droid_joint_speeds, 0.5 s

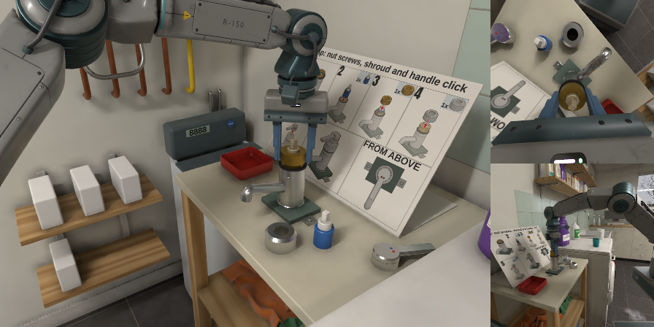R joints -21 51 -55 70 40 78 -59, 668 -82 905, 0 0 -100, -47 88 0, 49. Torso joints 397. Base. Camera 97 -405 1235, 70 54 -47, 61 -79 -1

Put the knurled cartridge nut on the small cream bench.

[0.17, -0.17, 0.42, 0.01, -0.34, -0.14, -1.83, 0.65, -0.001, 0.000, 0.000, 0.000]
